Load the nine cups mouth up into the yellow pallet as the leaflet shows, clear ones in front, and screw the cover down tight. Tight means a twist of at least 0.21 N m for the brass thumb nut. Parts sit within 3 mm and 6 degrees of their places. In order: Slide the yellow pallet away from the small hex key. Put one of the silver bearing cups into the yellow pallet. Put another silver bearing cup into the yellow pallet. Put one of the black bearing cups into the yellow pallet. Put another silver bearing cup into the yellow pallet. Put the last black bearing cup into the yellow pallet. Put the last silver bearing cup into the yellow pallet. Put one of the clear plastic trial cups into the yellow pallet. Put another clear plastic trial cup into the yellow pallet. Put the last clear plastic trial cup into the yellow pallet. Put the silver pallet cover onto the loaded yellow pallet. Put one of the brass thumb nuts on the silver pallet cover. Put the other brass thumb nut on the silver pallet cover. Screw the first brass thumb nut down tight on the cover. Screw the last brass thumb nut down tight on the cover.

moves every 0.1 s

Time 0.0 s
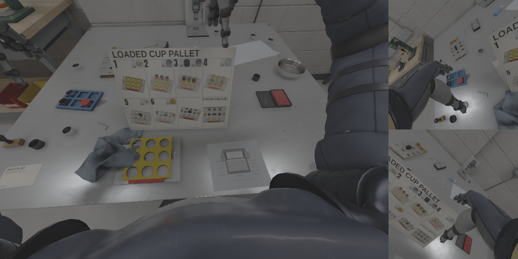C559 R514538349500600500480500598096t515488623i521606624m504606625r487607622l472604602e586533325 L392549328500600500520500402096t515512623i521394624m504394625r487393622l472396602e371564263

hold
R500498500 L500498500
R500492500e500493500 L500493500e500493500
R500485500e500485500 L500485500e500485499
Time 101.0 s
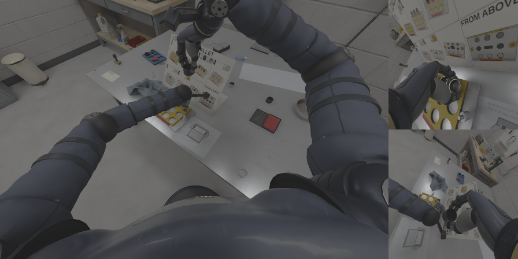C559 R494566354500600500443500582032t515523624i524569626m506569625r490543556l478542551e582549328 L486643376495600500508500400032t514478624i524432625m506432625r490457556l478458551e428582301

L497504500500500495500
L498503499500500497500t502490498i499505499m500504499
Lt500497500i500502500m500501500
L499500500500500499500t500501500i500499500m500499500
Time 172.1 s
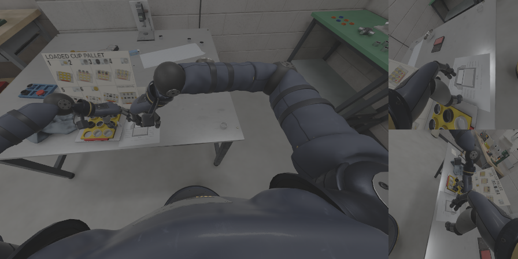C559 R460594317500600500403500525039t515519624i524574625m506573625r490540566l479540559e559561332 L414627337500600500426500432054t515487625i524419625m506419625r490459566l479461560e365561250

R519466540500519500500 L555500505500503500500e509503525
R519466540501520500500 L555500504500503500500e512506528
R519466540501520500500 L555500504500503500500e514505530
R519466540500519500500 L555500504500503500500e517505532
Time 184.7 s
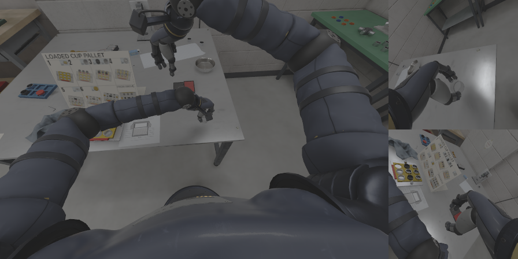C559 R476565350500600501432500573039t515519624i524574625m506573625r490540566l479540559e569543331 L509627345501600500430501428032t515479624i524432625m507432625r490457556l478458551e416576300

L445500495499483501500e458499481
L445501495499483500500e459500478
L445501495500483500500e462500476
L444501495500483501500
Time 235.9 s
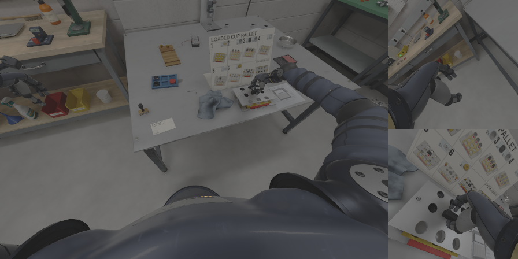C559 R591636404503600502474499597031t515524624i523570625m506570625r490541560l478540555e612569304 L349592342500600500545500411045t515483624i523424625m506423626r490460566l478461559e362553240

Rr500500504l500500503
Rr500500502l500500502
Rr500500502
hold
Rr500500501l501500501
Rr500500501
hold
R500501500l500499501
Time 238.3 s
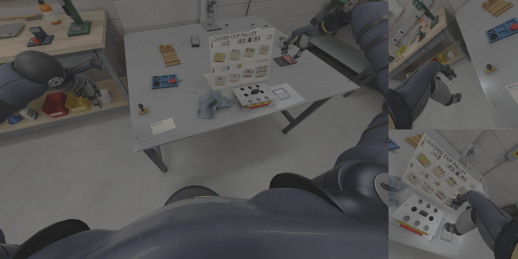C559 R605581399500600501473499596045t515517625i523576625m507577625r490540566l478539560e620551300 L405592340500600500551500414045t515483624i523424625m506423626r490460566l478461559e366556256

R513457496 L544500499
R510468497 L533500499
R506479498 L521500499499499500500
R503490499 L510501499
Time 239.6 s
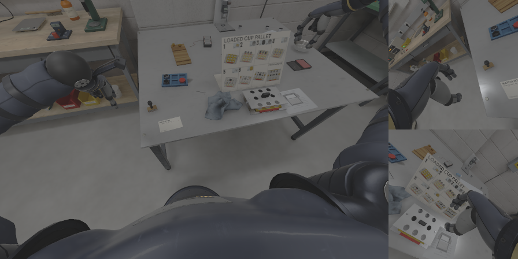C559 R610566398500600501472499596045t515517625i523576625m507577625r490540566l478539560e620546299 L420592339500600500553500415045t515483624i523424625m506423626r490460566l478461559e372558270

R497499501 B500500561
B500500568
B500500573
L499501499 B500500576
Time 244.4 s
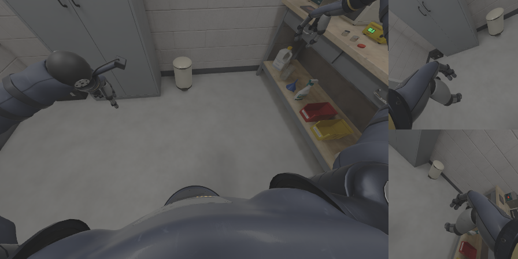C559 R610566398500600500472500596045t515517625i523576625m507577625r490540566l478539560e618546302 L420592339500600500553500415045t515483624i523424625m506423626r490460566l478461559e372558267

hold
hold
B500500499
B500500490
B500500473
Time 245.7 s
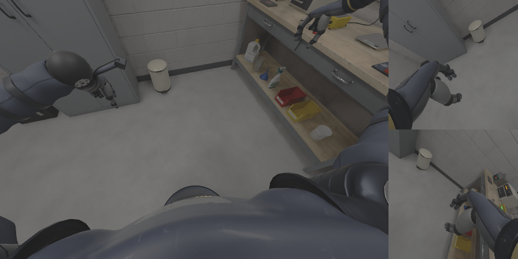C559 R610566398500600500472500596045t515517625i523576625m507577625r490540566l478539560e619546302 L420592339500600500553500415045t515483624i523424625m506423626r490460566l478461559e372558267

hold
R501500500
hold
hold
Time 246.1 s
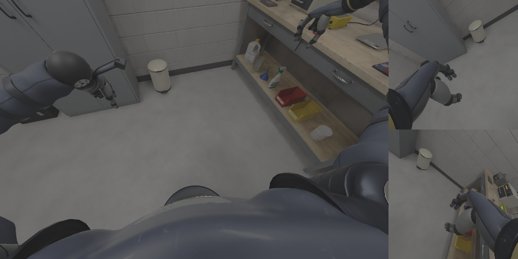C559 R610566398500600500472500596045t515517625i523576625m507577625r490540566l478539560e618546302 L420592339500600500553500415045t515483624i523424625m506423626r490460566l478461559e371558267

hold
B501500498
B504500494
B509500488
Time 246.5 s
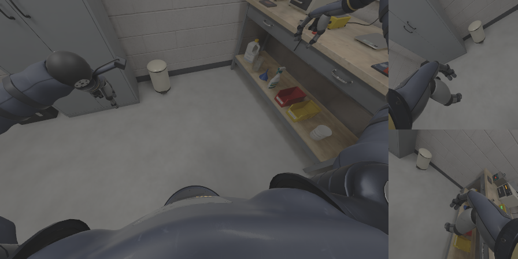C559 R610565398500600500472500596045t515517625i523576625m507577625r490540566l478539560e618546302 L420592339500600500553500415045t515483624i523424625m506423626r490460566l478461559e372558267

B513500481
B517500474
R502501500 L501500501 B522499468
B526499462
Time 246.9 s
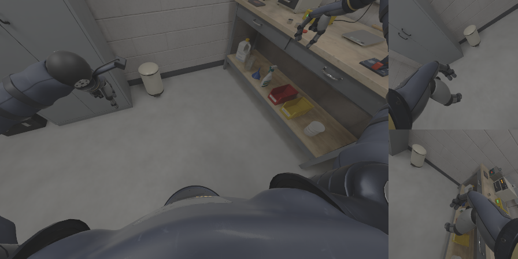C559 R611565398500600500473500596045t515517625i523576625m507577625r490540566l478539560e618546302 L420592339500600500553500415045t515483624i523424625m506423626r490460566l478461559e371558264

B529499457
B533498452
L500500501 B537498446
B540497442
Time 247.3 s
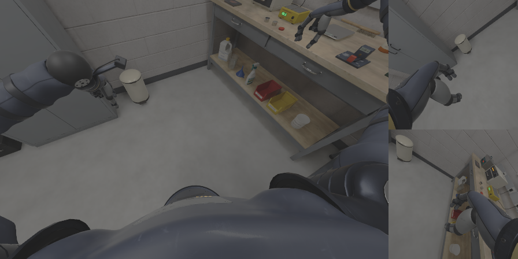C559 R611566398500600500472500596045t515517625i523576625m507577625r490540566l478539560e617546302 L421592339500600500553500415045t515483624i523424625m506423626r490460566l478461559e372558263

R501501501 B543497439
L501500501 B547496435
R501500500 B550496432
L501501501 B552496429
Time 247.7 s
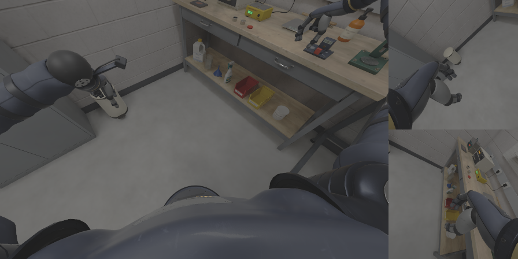C559 R611566398500600500473500596045t515517625i523576625m507577625r490540566l478539560e617546302 L421592340500600500553500415045t515483624i523424625m506423626r490460566l478461559e372558262

R501501500 B554495428
B557495424
B559495423
B560495422
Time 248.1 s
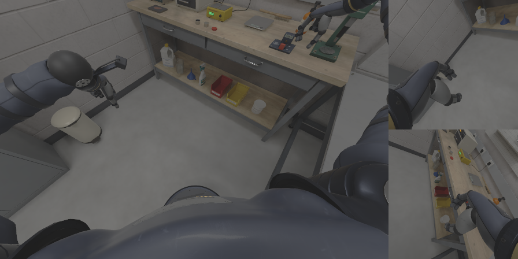C559 R611566397500600500472500596045t515517625i523576625m507577625r490540566l478539560e617546302 L421592339500600500553500415045t515483624i523424625m506423626r490460566l478461559e371558261

B562495419
B563494417
B564494416
L502499500 B564494416
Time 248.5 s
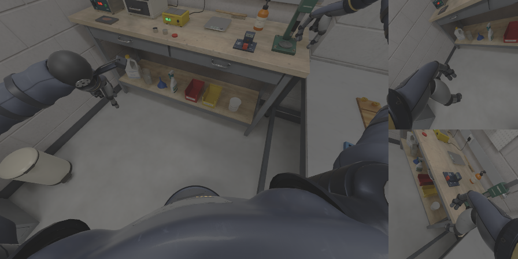C559 R611566397500600500473500596045t515517625i523576625m507577625r490540566l478539560e617546301 L421592339500600500553500415045t515483624i523424625m506423626r490460566l478461559e372558260

B564494416
B565494415
B565494416
B564494416
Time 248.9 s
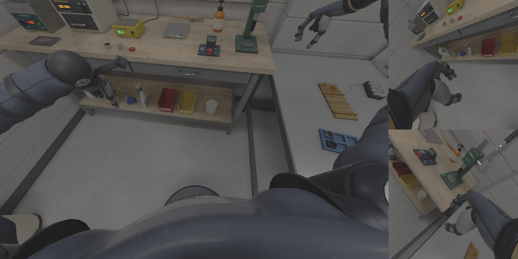C559 R611566397500600500472500596045t515517625i523576625m507577625r490540566l478539560e617546302 L421592339500600500553500415045t515483624i523424625m506423626r490460566l478461559e372558260

B563494417
B562494419
B560494421
B558495424
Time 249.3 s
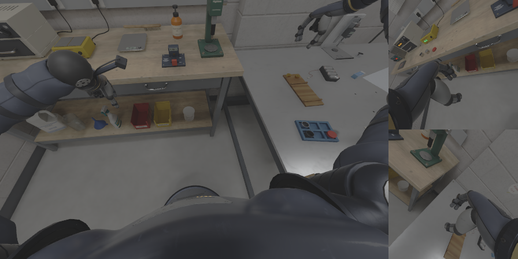C559 R611566397500600500472500596045t515517625i523576625m507577625r490540566l478539560e617546302 L421592339500600500553500415045t515483624i523424625m506423626r490460566l478461559e372558261

B557495428
B555495430
B553496433
B550496438
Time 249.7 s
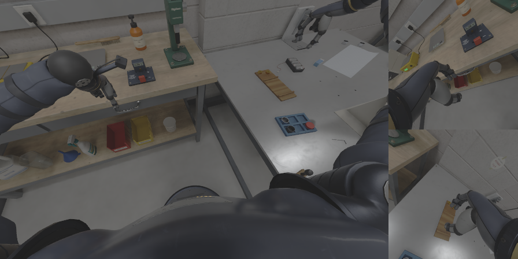C559 R611566397500600500472500596045t515517625i523576625m507577625r490540566l478539560e617546301 L421592339500600500553500415045t515483624i523424625m506423626r490460566l478461559e372558262

B547497442
R500499499 B544497446
B541498450
L499500499 B538498454
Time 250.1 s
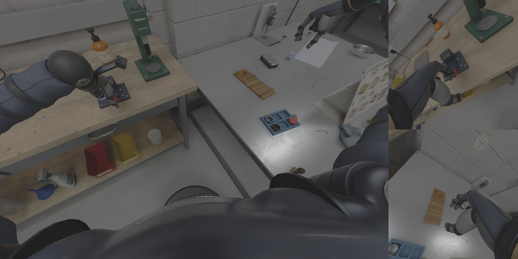C559 R611566397500600500472500596045t515517625i523576625m507577625r490540566l478539560e618546301 L421592339500600500553500415045t515483624i523424625m506423626r490460566l478461559e372558263

B534498459
B530499464
R500499499 B527499470
L500499498 B523499475
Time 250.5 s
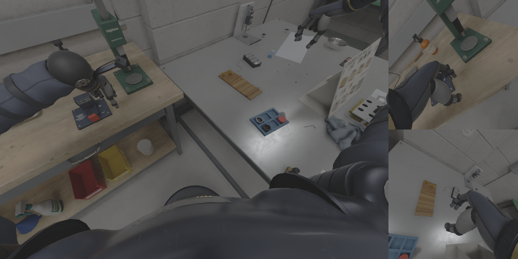C559 R610566398500600500472500596045t515517625i523576625m507577625r490540566l478539560e618546302 L420592339500600500553500415045t515483624i523424625m506423626r490460566l478461559e371558265

R499499500 B519499479
B515500484
R499499499 L499499498 B511500488
B506500492
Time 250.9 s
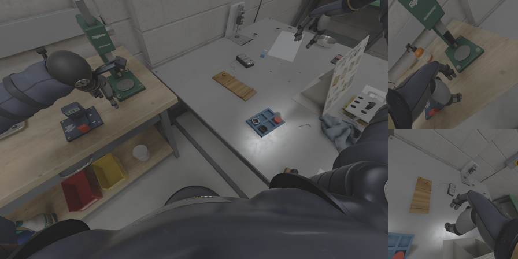C559 R610566398500600500472500596045t515517625i523576625m507577625r490540566l478539560e618546301 L420592339500600500553500415045t515483624i523424625m506423626r490460566l478461559e372558266

B502500495
B501500492
B502500484
B504500474
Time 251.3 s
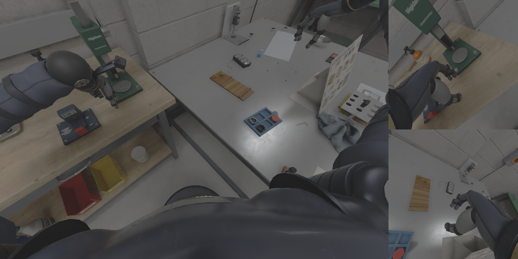C559 R610565398500600500472500596045t515517625i523576625m507577625r490540566l478539560e618546303 L420592339500600500553500415045t515483624i523424625m506423626r490460566l478461559e372558266

R502501500 B505500465
R502501500 L502500501 B507499457
B508499449
R501500499 B509499443
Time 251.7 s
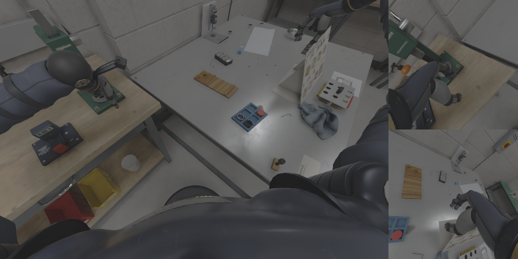C559 R610566398500600500472500596045t515517625i523576625m507577625r490540566l478539560e617546304 L421592339500600500553500415045t515483624i523424625m506423626r490460566l478461559e371558264

R501500500 L500500501 B510499436
B511499430
R501500500 B512499426
R501500499 L501500500 B512499423
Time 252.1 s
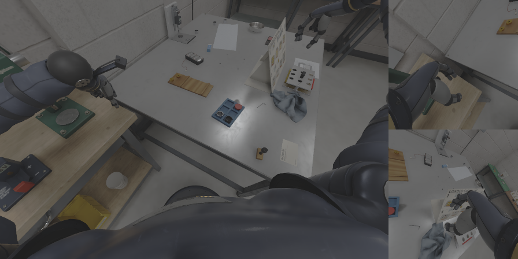C559 R611566398500600500472500596045t515517625i523576625m507577625r490540566l478539560e616546304 L421592339500600500553500415045t515483624i523424625m506423626r490460566l478461559e371558263

B513499420
B513499419
B512499419
B512498421
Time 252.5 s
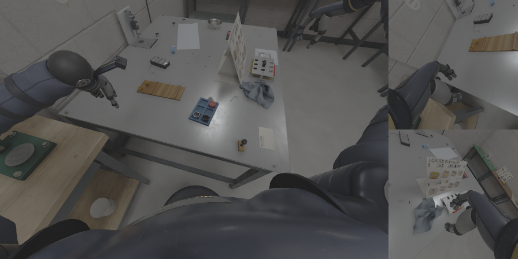C559 R611566397500600500472500596045t515517625i523576625m507577625r490540566l478539560e616546304 L421592339500600500553500415045t515483624i523424625m506423626r490460566l478461559e371558263

L500499499 B512498423
B511499428
B510499434
B509499439
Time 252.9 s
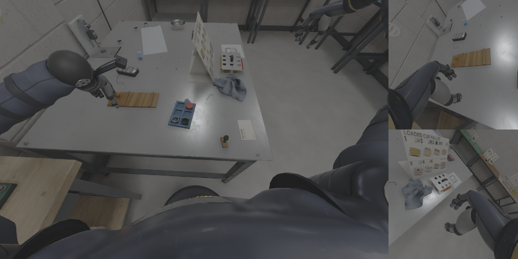C559 R611566397500600500472500596045t515517625i523576625m507577625r490540566l478539560e618546301 L421592339500600500553500415045t515483624i523424625m506423626r490460566l478461559e372558268

R499499500 B508499446
B507499454
L499500499 B505499462
R498500500 B504499472
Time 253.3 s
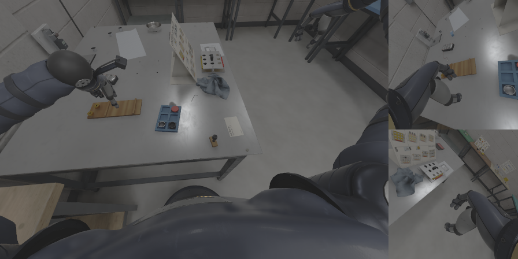C559 R611566398500600500472500596045t515517625i523576625m507577625r490540566l478539560e617546302 L420592339500600500553500415045t515483624i523424625m506423626r490460566l478461559e371558266

B502499481
L499500499
R498499500 L498500499
hold
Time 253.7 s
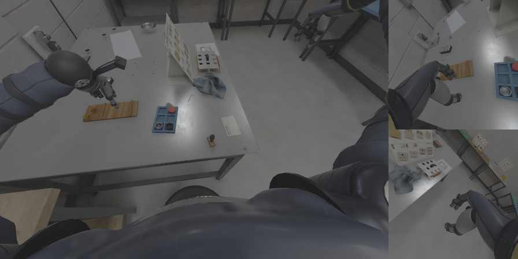C559 R610566398500600500472500596045t515517625i523576625m507577625r490540566l478539560e618546302 L420592339500600500553500415045t515483624i523424625m506423626r490460566l478461559e372558267

hold
hold
hold
hold
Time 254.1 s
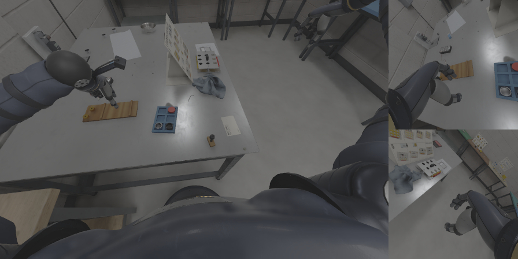C559 R610566398500600500472500596045t515517625i523576625m507577625r490540566l478539560e618546302 L420592339500600500553500415045t515483624i523424625m506423626r490460566l478461559e371558267

hold
L493502502500499500500 B500500500
L486505504500498500500
L476510506500498500500
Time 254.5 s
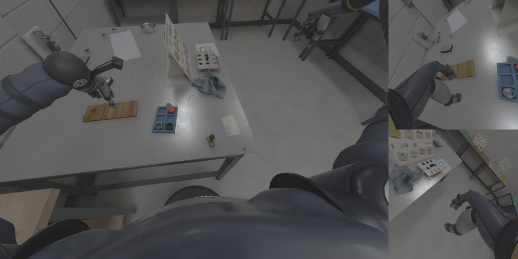C559 R610566398500600500472500596045t515517625i523576625m507577625r490540566l478539560e618546302 L416593340500600500555500416045t515483624i523424625m506423626r490460566l478461559e371558266

L467514509500497500500
L459518511500496500500
L455521512500496500500
L454521512501496500500
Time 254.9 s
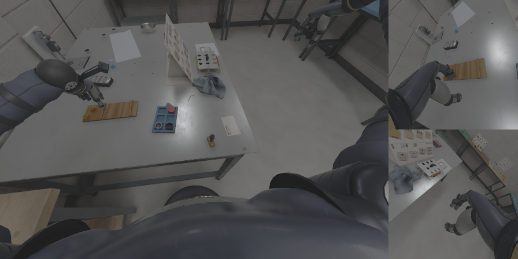C559 R610566398500600500472500596045t515517625i523576625m507577625r490540566l478539560e618546302 L399601345500600499559499419045t515483624i523424625m506423626r490460566l478461559e368560259

L455520512501496500500
L455520512500496500500e497500492
L455521512500496501500
L455521512501496501500
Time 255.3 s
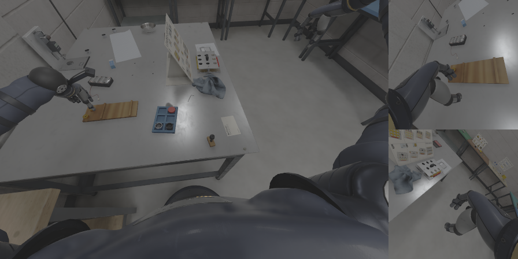C559 R610566398500600500472500596045t515517625i523576625m507577625r490540566l478539560e618546302 L379610350500600499564499423045t515483624i523424625m506423626r490460566l478461559e367561255

L455521512501496500500
L455521513501496500500
L456522513501496500500
L457524512500496501500
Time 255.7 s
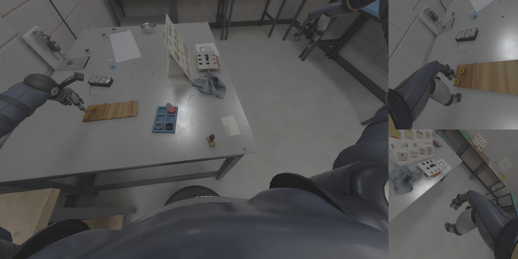C559 R610566398500600500472500596045t515517625i523576625m507577625r490540566l478539560e618546302 L360620355501600499568499427045t515483624i523424625m506423626r490460566l478461559e368564256

L458525512500496501500
L463527510501497500500
L470527509501498500500e508507514
L482522506
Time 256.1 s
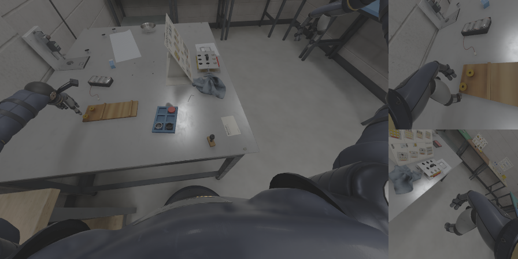C559 R610566398500600500472500596045t515517625i523576625m507577625r490540566l478539560e618546302 L345631359500600499571499429045t515483624i523424625m506423626r490460566l478461559e371567262

L492515504501499501500
L498508501
hold
hold
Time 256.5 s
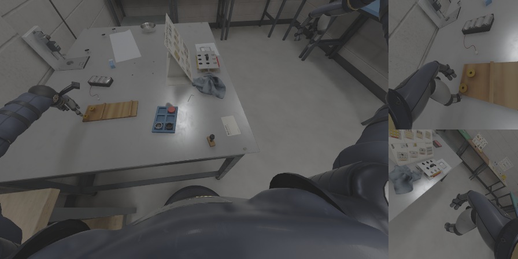C559 R610565398500600500472500596045t515517625i523576625m507577625r490540566l478539560e618546302 L344634359500600500571500430045t515483624i523424625m506423626r490460566l478461559e372569264

hold
L501507501
L502514501
L503519501
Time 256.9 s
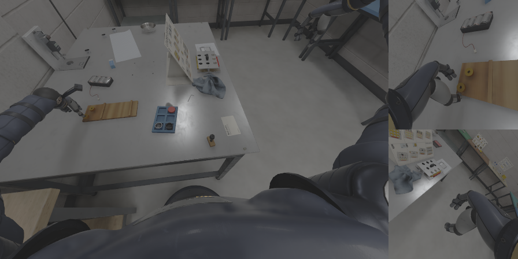C559 R610566398500600500472500596045t515517625i523576625m507577625r490540566l478539560e618546302 L344637360500600500571500430045t515483624i523424625m506423626r490460566l478461559e373570264

L502521500
L501520500
L500516500
L500508500
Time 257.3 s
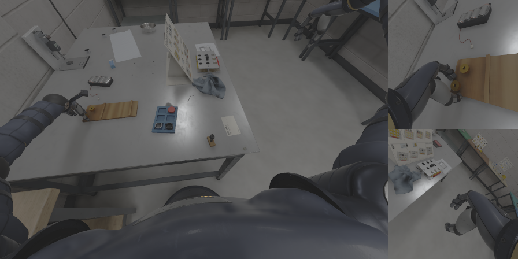C559 R610566398500600500472500596045t515517625i523576625m507577625r490540566l478539560e618546302 L344645360500600500571500430045t515483624i523424625m506423626r490460566l478461559e375574266

L500503500
hold
Lt500496500i500504500m500505500
Lt500495500i500505500
Lt500495500i500505500m500506500
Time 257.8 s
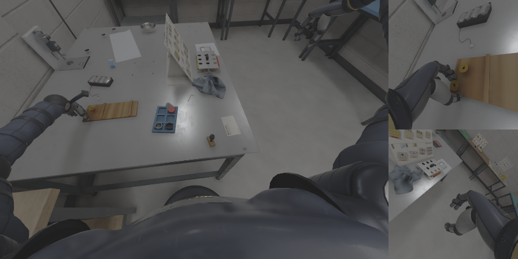C559 R610566398500600500472500596045t515517625i523576625m507577625r490540566l478539560e618546302 L344646360500600500571500430041t515481625i523426625m506426626r490460566l478461559e375574266

Lt500495500i500505500m500506500
Lt500496500i500505500m500506500
Lt500495500i500505500m500506500
Lt500495500i500505500m500506500
